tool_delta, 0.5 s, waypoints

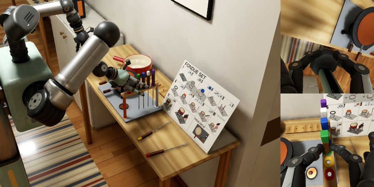R -24 917 1363, 73 58 38, 47 -1 -88, 9, tips 0 -16 145, 23 88 140, 0 11 146, -23 88 140. L -306 933 1696, 32 94 -9, 67 -30 -68, 21, tips 0 20 145, 23 -103 129, 0 -19 147, -23 -102 129. Base. Camera 1135, 0 59 81, 100 1 0

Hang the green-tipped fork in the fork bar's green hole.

R497500501499499500501t500499500i500500501m500501500r500500500 L500500500500500500501t500500500i500500500m500501500r500500500 B500500500
